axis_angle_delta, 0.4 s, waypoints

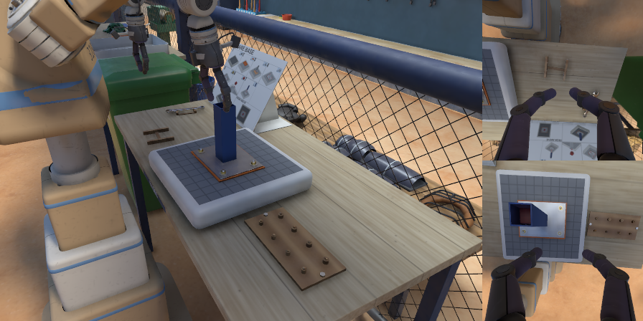R 353 -205 295, 17 2 -98, 5 -100 -1, 65, tips 0 -41 146, 0 40 147. L 291 303 260, 0 0 -100, -12 99 0, 20, tips 0 19 146, 0 -18 146. Base. Camera 21 -963 599, 40 77 -50, 89 -46 -1

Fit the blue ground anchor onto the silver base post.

right position: -2.9 -6.5 0.3; rotation: -0.07 1.00 0.00 9.5; gripper: 6.5; thumb: 0.0 0.0 0.0; index: 0.0 0.0 0.0
left position: 0.0 0.0 0.0; thumb: 0.0 -0.1 0.0; index: 0.0 0.0 0.0
base: 0.0 0.0 0.0
